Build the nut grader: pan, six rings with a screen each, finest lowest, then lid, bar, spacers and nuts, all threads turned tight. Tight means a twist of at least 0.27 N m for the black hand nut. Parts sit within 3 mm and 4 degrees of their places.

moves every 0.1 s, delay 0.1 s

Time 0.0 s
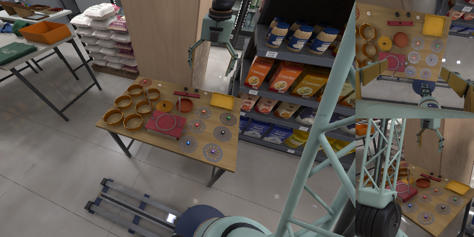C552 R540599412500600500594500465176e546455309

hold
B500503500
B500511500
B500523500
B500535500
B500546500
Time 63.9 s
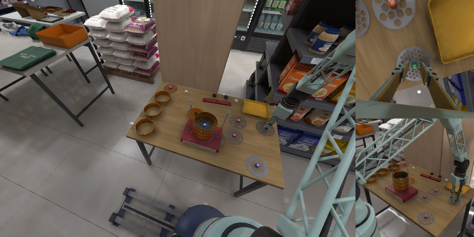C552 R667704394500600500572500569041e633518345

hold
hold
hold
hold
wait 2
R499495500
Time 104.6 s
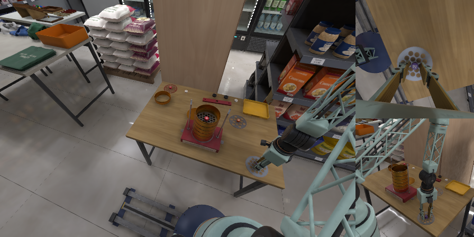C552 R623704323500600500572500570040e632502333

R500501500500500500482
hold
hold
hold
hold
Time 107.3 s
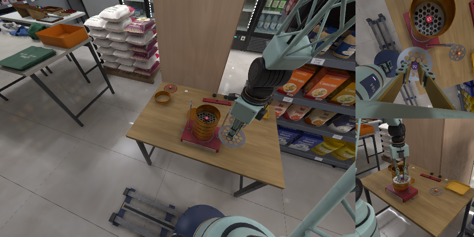C552 R563636343503600500572498569024e556446290

R456479534
R462486543
R469494549
R478502552
R485508550
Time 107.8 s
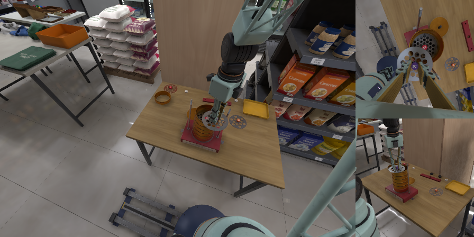C552 R545630364502600499572499569024e547449297

R492511540
R495514531
R498513519
R500511510
hold
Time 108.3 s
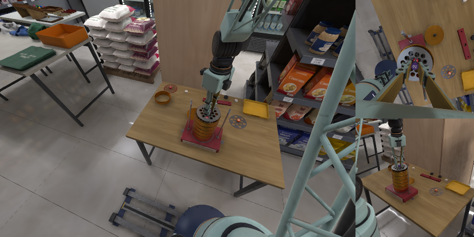C552 R543636378500600499572501569024e546455310

hold
R500500500
hold
R500501500
R500503500
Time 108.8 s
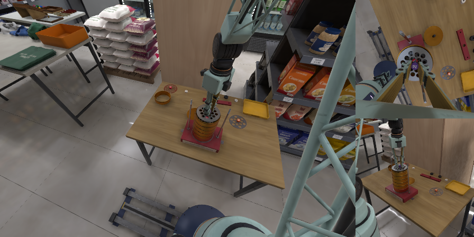C552 R543636378500600500572500569024e546455310

R500507500
R500511500
R499514500
R500516500
R500516500
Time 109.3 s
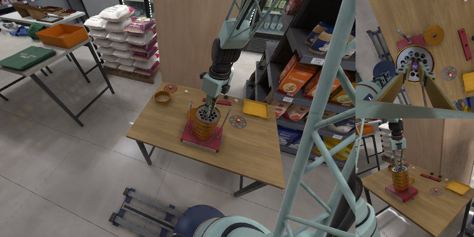C552 R543642378500600500572500569024e546458314

R500513500
R500508500
R500503500
hold
hold
R500501500500500500514
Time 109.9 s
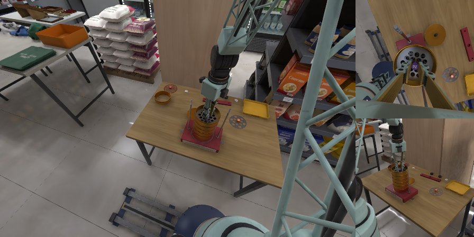C552 R543646378500600500572500569024e546460317

hold
R500500500
hold
hold
hold
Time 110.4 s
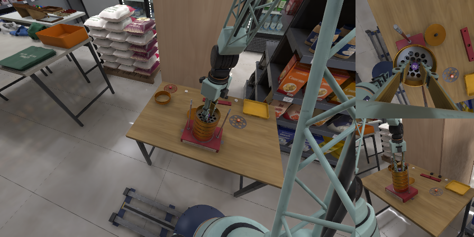C552 R543646378500600500572500569039e546460317

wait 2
R500495501
R500488501
R499476501
R497468504
R489469519
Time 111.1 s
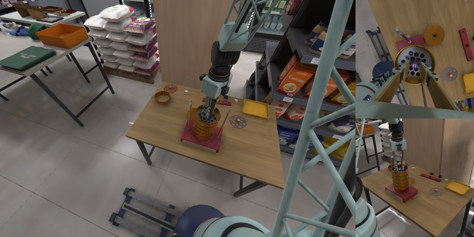C552 R542639378500600500572500569039e546456311

R481477535
R475491546
R472502548500500500540
R471511549501500500540
R470516548501500501540
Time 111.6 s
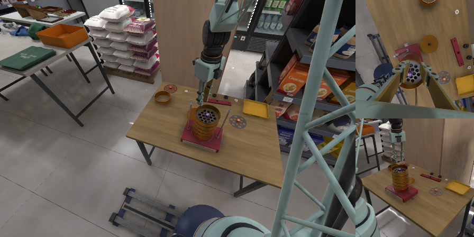C552 R532632397501600499572500569041e539462320

R470519546501500501540
R470522544502500501540
R468526542502500501540
R467529539502500501540
R467532537502500501540
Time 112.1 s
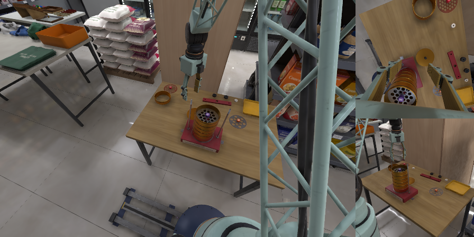C552 R516642420501600498572501569112e530479339

R467533535502500501540
R467534534503500501530
R466535534
R466534533
R467535534
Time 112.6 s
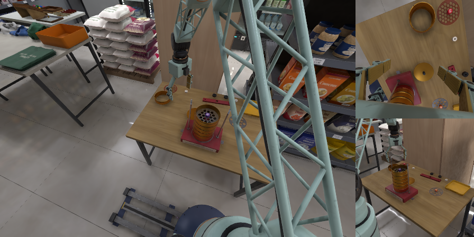C552 R500659438501600498572501569163e519498355

R467534535
R467533536
R467533536
R467533536
R468534537
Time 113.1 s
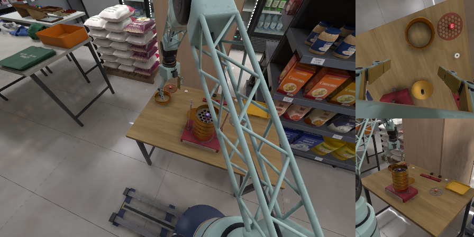C552 R485673454501600498572501569163e510518365

R469534537
R471532534
R474530530
R480526523
R485523518
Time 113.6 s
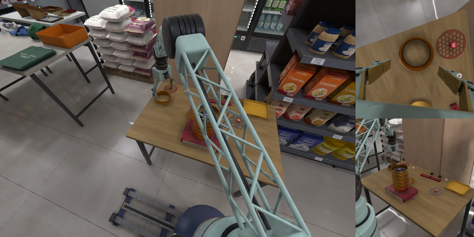C552 R469690473501600498572501569163e500551376

R491517511
R495512506
R499507502
hold
hold
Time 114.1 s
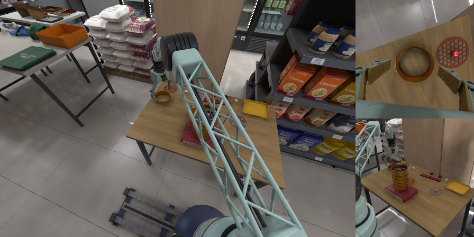C552 R465696477500600500572500569163e499557378

hold
R500503500
R500508499
R500512499
R500513499
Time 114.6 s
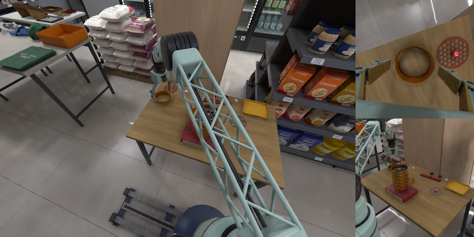C552 R466698476500600500572500569163e499558378

R500510500
R500508500
hold
hold
hold
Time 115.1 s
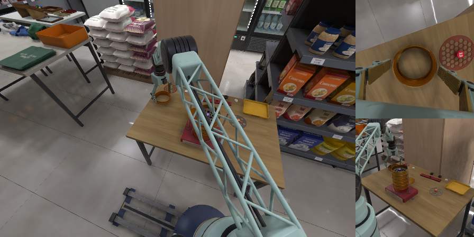C552 R466702476500600500572500569163e499560378

R500500500500500500481
hold
hold
hold
hold
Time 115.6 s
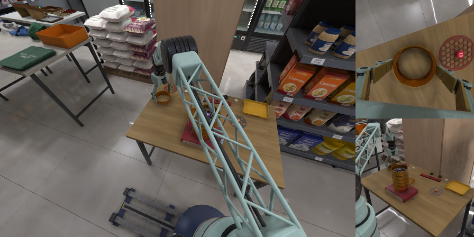C552 R465702476500600500572500569147e499560378

hold
R500501500500500500497
R500501500500500500497
R500501500500500500497
hold
R500501500500500500497
R500501500500500500497
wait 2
R501495499
R503489498
R510479492500500500497
R517473485500500500497
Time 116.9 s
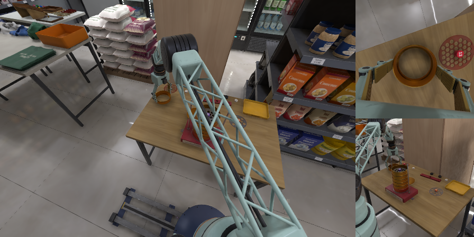C552 R466699476500600501572500569147e500555377

R525466478500500500497
R531463474499500500497
R534463471
R535463470
R535463470
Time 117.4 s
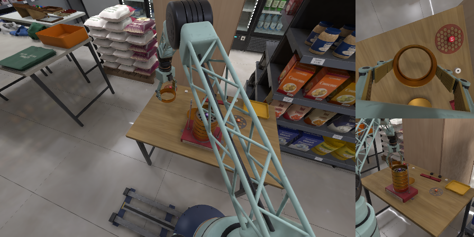C552 R479684465499600502572499569147e507531371

R536463470
R535464471
R535464470
R536464471
R537464471
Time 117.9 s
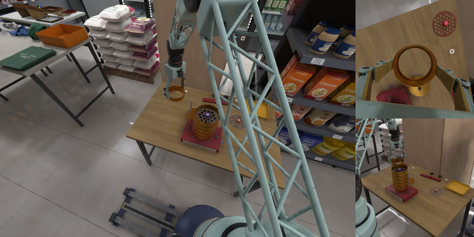C552 R496666449499600502572499569147e519506360

R537465472
R537466472
R537465471
R538465470
R537466470
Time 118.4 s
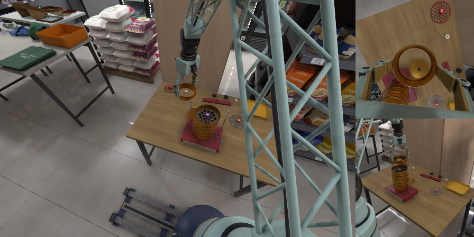C552 R517647433499600502572499569147e533482342

R537468468
R535470465
R534472462
R530476457
R526481453
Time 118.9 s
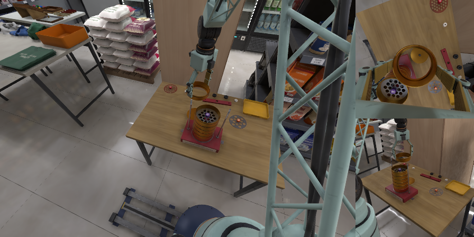C552 R534631415499600502572499569147e543465324

R520489449
R515495447
R510502448
R505506452
R502510462
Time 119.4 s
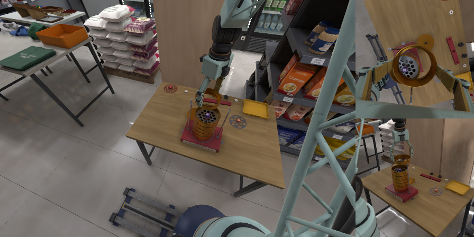C552 R542628388499600502572499569147e547454308

R500512473
R499512484
R499510493
R500505498
hold
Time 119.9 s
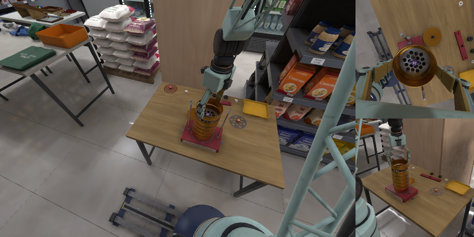C552 R542633378500600501572499569147e546454307

hold
hold
R500502501
R500504501
R500506501
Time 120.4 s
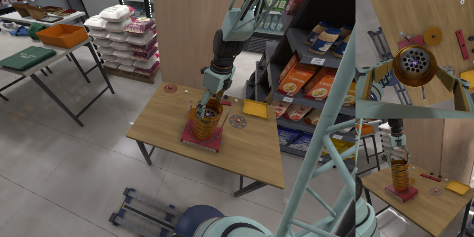C552 R543634378500600500572500569147e546454308

R500507500
R500508499
R500508499
R500505500
hold
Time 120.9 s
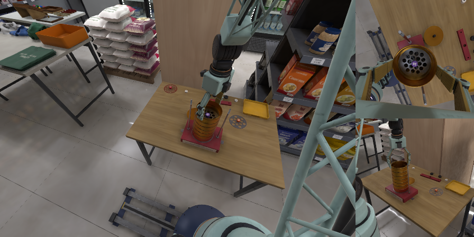C552 R543638378500600500572500569147e546456311

hold
R500501500500500500513
hold
hold
hold
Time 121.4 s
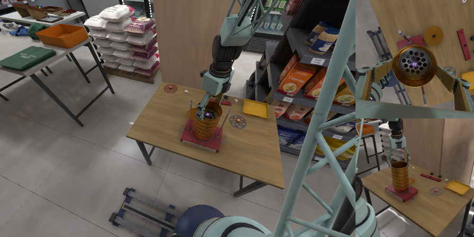C552 R543638378500600500572500569157e546456311

hold
hold
hold
R500494500
R501487501
R509477504
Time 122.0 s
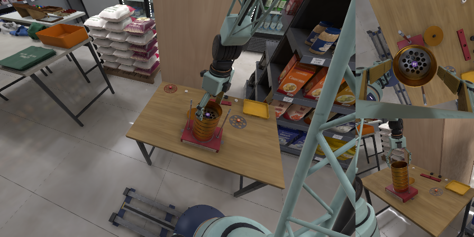C552 R543637378500600500572500569160e546456311

R520473509500500500460
R535474515500500500460
R546480519499500500460
R553490523499500500460
R555499524500500499460
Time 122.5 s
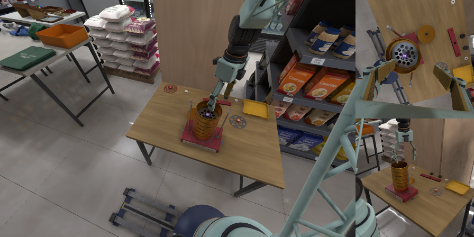C552 R561625386499600500572501570123e556453306

R554510523500500499460
R552519523501501498460
R549530521501501498460
R544537519501500498461
R540543517
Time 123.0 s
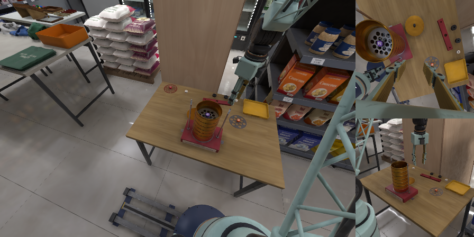C552 R586635397498600499572502569051e571463320

R537546516
R534548514
R532551514
R530553513
R529553513
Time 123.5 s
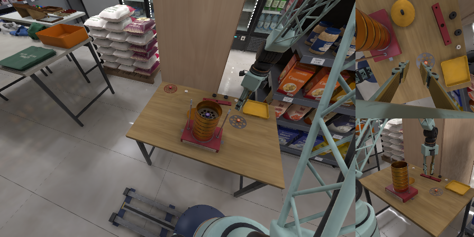C552 R602657403498600499572502570041e581477334

R527553512
R525553512
R523552510
R520549510
R515541507
